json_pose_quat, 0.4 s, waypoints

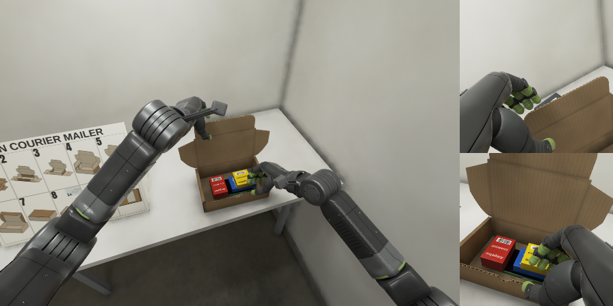R 461 -131 101, 10 53 -85, 98 11 18, 24, tips 15 28 124, 21 66 125, 4 67 125, -12 67 121, -27 69 109. L 539 -3 290, 32 -33 -89, -94 -5 -33, 52, tips 15 -14 125, 21 -82 126, 4 -81 126, -12 -80 121, -28 -82 109. Base. Head -7 46. Camera 72 -11 661, 69 -8 -72, -12 -99 0
{"right": {"position": [0.461, -0.131, 0.101], "rotation": [0.139, -0.621, -0.733, -0.241], "gripper": 0.024, "thumb": [0.015, 0.028, 0.124], "index": [0.021, 0.066, 0.125], "middle": [0.004, 0.067, 0.125], "ring": [-0.012, 0.067, 0.121], "little": [-0.027, 0.069, 0.109]}, "left": {"position": [0.539, -0.003, 0.290], "rotation": [0.003, 0.683, -0.691, 0.239], "gripper": 0.052, "thumb": [0.015, -0.014, 0.125], "index": [0.021, -0.082, 0.126], "middle": [0.004, -0.081, 0.126], "ring": [-0.012, -0.080, 0.121], "little": [-0.028, -0.082, 0.109]}, "base": [0.000, 0.000, 0.000], "head": [-0.120, 0.798]}

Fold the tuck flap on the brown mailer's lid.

{"right": {"position": [0.461, -0.130, 0.101], "rotation": [0.139, -0.622, -0.732, -0.241], "thumb": [0.015, 0.027, 0.124], "index": [0.021, 0.067, 0.125], "middle": [0.004, 0.066, 0.125], "little": [-0.028, 0.069, 0.109]}, "left": {"position": [0.574, -0.013, 0.286], "rotation": [0.009, 0.666, -0.691, 0.282], "gripper": 0.043, "thumb": [0.015, -0.018, 0.124], "index": [0.021, -0.077, 0.125], "middle": [0.004, -0.077, 0.126], "ring": [-0.012, -0.078, 0.121], "little": [-0.028, -0.079, 0.109]}, "head": [-0.122, 0.798]}
